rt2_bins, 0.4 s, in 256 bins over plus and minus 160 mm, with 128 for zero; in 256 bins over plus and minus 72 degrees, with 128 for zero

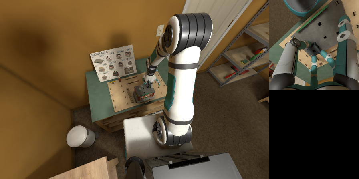R 485 -23 163, -3 0 -100, 99 17 -3, 39, tips 0 -28 147, 98 -31 141, 16 22 146, -16 22 147, -91 -30 144. Base. Camera 9 176 920, 50 -8 -86, -16 -99 0

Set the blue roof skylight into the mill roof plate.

0 134 125 146 128 128 128 181 128 129 128 136 125 121 128 128 128 128 128 128 117 125 120 128 128 128
